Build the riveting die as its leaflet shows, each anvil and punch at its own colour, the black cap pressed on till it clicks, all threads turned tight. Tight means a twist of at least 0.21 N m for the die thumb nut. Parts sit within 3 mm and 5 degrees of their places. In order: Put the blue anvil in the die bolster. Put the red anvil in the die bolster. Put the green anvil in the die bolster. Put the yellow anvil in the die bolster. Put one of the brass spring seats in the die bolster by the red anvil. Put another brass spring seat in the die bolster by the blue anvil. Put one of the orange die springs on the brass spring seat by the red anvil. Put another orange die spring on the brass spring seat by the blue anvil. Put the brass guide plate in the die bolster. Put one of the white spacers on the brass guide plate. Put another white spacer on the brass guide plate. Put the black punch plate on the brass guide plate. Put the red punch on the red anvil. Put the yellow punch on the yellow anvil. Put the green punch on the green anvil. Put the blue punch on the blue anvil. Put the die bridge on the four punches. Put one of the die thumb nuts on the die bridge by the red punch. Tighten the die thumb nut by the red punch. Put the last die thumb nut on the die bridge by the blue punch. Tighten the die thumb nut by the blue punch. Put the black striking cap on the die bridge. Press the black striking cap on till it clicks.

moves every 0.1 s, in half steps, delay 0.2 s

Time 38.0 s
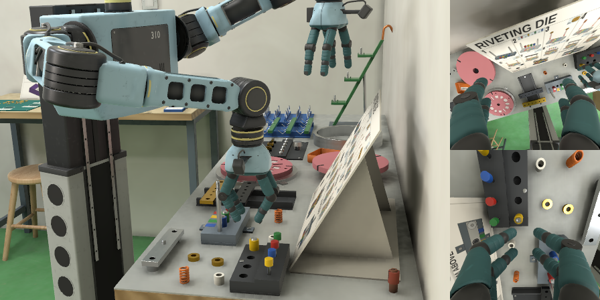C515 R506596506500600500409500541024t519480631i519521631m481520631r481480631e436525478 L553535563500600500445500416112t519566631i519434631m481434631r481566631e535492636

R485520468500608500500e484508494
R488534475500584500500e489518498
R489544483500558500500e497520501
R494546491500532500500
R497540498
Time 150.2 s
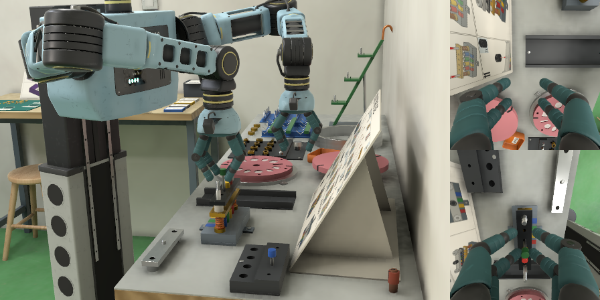C515 R493583530500600500403500522022t519481631i519519631m481513630r481487630e438511480 L539584589500600500403500523044t518530631i519470631m481470631r481530631e537511664

R497506501
R497514501
R497522501
R497526501
R497526501
R497526501
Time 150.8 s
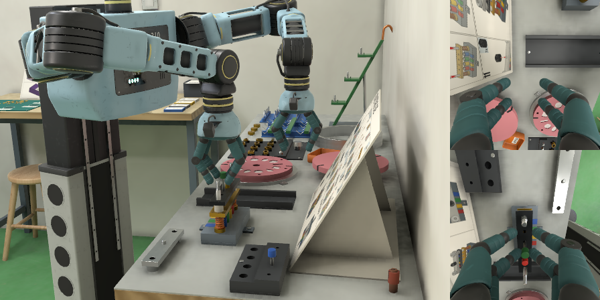C515 R493585530500600500403500523022t519481631i519519631m481513630r481487630e438513480 L539584589500600500403500523044t518530631i519470631m481470631r481530631e537511664

R497522501
R497518501
hold
hold
hold
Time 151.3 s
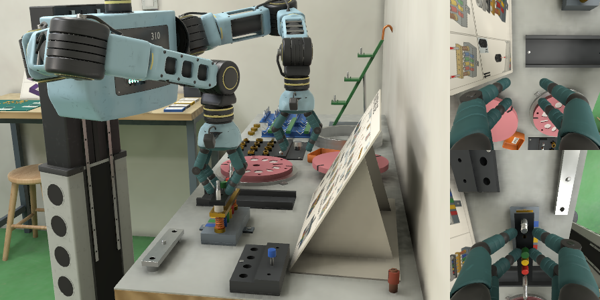C515 R493590530500600500403500522022t519481631i519519631m481513630r481487630e439515480 L539584589500600500403500523044t518530631i519470631m481470631r481530631e537511664

hold
Rm500496499r500504499 L504488505500490500500
R498496499m500499500r500501500 L512478511500476500500
R497482501t500499500i500501500m500501500r500499500 L529462522500452500500
R498462499i500501500m500501500 L542450531500428500500e486486529
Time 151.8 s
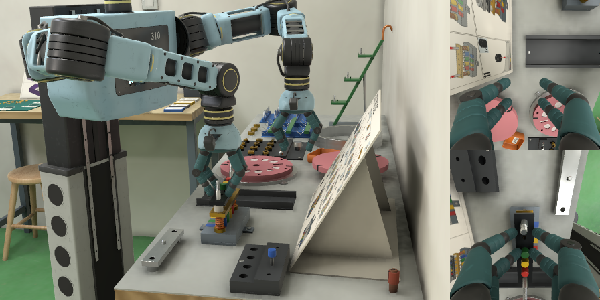C515 R493591530500600500403500522022t519481631i519519631m481513630r481487630e439515480 L540584589500600500402500520044t518530631i519470631m481470631r481530631e537511665

R501436488500504500500i500501500e487468498 L554440538500408500500e482484534
R507418471500512500500i500499500 L562434544500396500500
R517418442500524500500i500499500 L565434546500388500500
R527434412500536500500m500503500r500496500 L567434547503386499500
R536462385500546500500t500501500m500504501r500496501 L569436548503384499500
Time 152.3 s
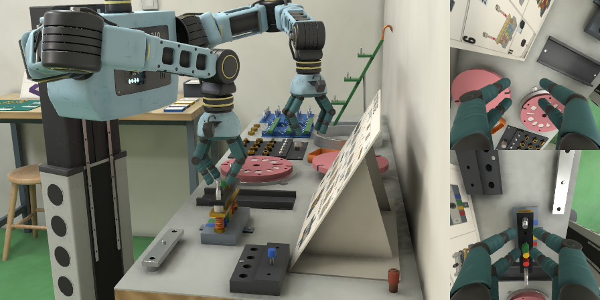C515 R494580528500600500403500526023t519480631i519519631m481515630r481486630e435510479 L550573596500600499406499466044t518530631i519470631m481470631r481530631e533509672

R541490366500552500500m500504501r500496501 L569436548503384499500
R542518355499556502500i500501500r500497501 L569438548501384498500e491486511
R542540355497558501500 L569438548501384498500e493480503
R540560361498556499500m500501500 L569440548501384498500
R539574370497552498500 L567442547500386500500
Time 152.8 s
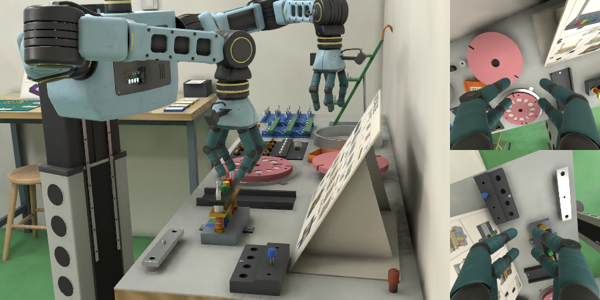C515 R502576504499600501417499556022t519481631i519519631m481518631r481481631e431511477 L564560606500600499460499408044t518530631i519470631m481470631r481530631e530508676

R532586387497544498500m500501500 L562448544502394501500
R526594407497536498500 L557452541503404499500
R517592439497524498500 L547462534503418499500
R506584466 L537470527501432498500
R500568486498506499500 L526482522501450498500
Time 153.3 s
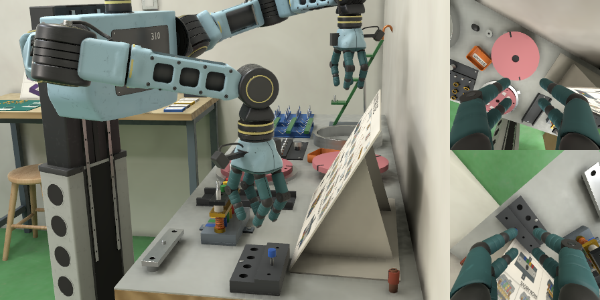C515 R510591480500600501439499579023t519481631i519520631m481519631r481481631e436519478 L577550615499600499533500406044t518530631i519470631m481470631r481530631e530505675

R499550494e517516507 L518490517501464498500
R498530499e508508506
R499514502498500499500
hold
R497500501
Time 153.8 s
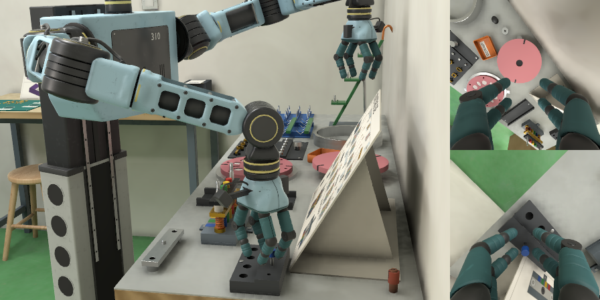C515 R511603477500600501443499582023t519481631i519520631m481520631r481481631e438523479 L582547619500600500560500420044t518530631i519470631m481470631r481530631e530505674

hold
hold
Rm500494499r500506499
Rm500493498r500507498
hold
Rm500494498r500507498
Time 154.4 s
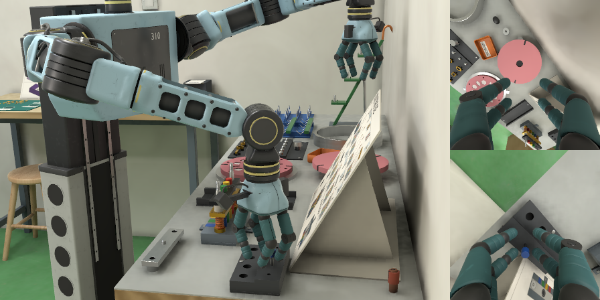C515 R511603477500600500442500582023t519481631i519520631m481517631r481483631e438523479 L582547619500600500560500420044t518530631i519470631m481470631r481530631e530505674

Rm500494498r500506498
Rm500494498r500506498
hold
hold
hold
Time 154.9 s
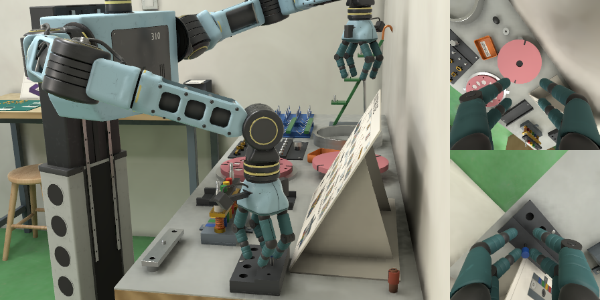C515 R511603477500600500442500582023t519481631i519520631m481513629r481487630e438523479 L582547619500600500560500420044t518530631i519470631m481470631r481530631e530505674

R497488501
R497478501
R499466502
R498458503 L497498501
R499446509500498500500
R497436522500492500500
R496426550500482500500
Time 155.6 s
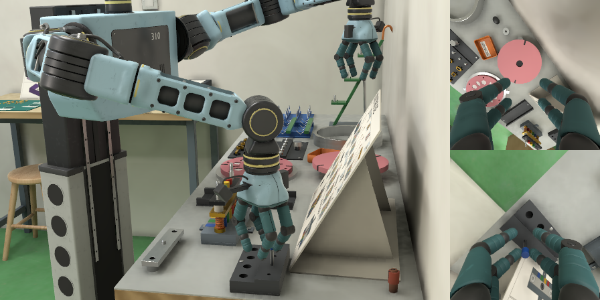C515 R511598478500600500442500582023t519481631i519520631m481513629r481487630e437520479 L582547619500600500560500420044t518530631i519470631m481470631r481530631e530505674

R491420578500472500500
R484420607500462500500
R474426625502454501500
R463436634501446503500
R452446636501440503500e501470506
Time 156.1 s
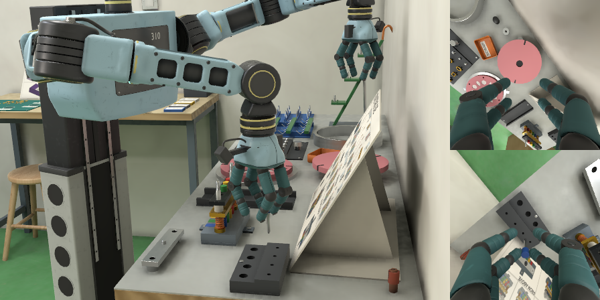C515 R510583491501600499430501571023t519481631i519520631m481513629r481487630e434513478 L582547619500600500560500420044t518530631i519470631m481470631r481530631e530505674

R439460630502438501500e495470504
R429474621502440501500e493476503
R428496601502446501500e493490500
R434514576502456501500
R453528548502472501500
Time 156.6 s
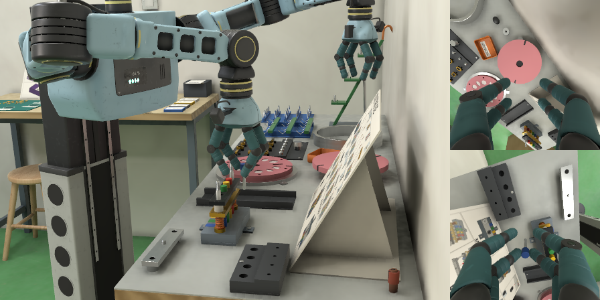C515 R499574516501600499408501538023t519481631i519520631m481513629r481487630e433508479 L582547619500600500560500420044t518530631i519470631m481470631r481530631e530505674

R472532524503484502500
R485526512
hold
R496506502
R497502501500500500500
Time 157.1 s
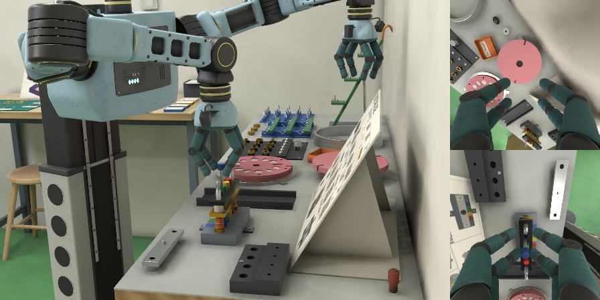C515 R492579525500600500403500523023t519481631i519520631m481513629r481487630e433510478 L582547619500600500560500420044t518530631i519470631m481470631r481530631e530505674

hold
hold
R498504499
R498510499
R498514499
R497514501
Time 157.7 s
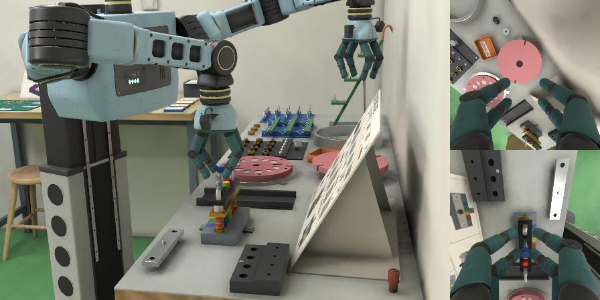C515 R492580525500600500403500522023t519481631i519520631m481513629r481487630e433510478 L582547619500600500560500420044t518530631i519470631m481470631r481530631e530505674

R497514501
R497512501
R498510499
hold
hold
